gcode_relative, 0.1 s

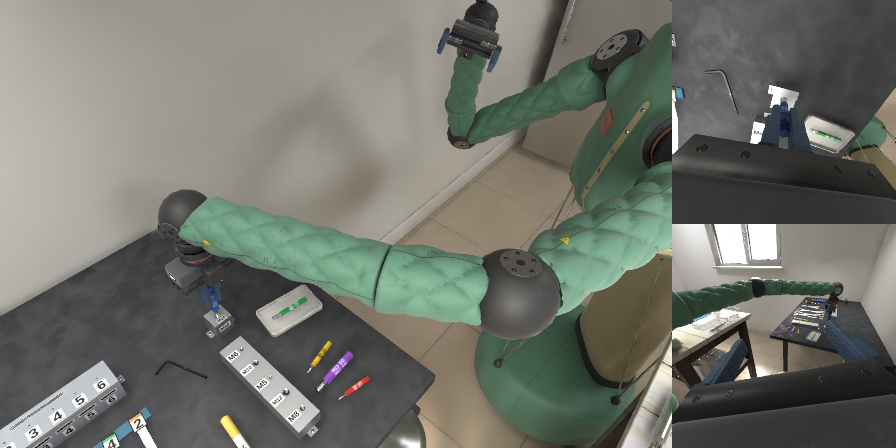R 513 -55 365, 23 97 -7, 95 -21 22, 110. L 979 495 98, 0 0 -100, -55 -84 0, 11. Camera 661 1010 798, 11 -73 -68, -99 -14 -1

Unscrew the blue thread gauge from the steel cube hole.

T2 G91 G1 X0.0 Y0.0 Z0.0 A0.0 B0.0 C0.0 S22.4
